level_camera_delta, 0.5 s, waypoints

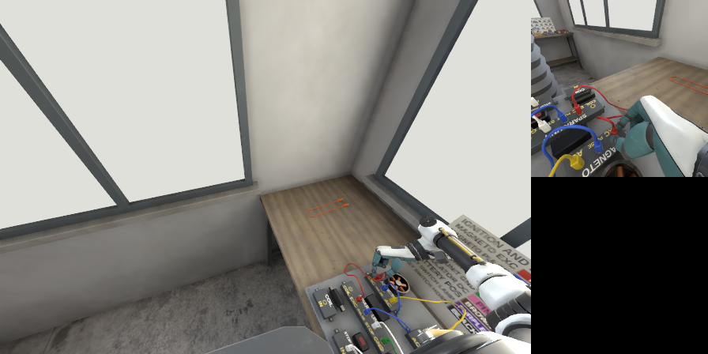R 399 680 270, -39 79 -47, -79 -2 61, 0, tips 15 36 123, 16 56 125, 7 45 63, -10 43 56, -22 42 51. Base. Camera 738, -1 63 77, 100 1 0

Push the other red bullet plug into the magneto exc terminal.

R501508498500500499500t504534482i507466480m500500500r500500500l500500500 B501500500
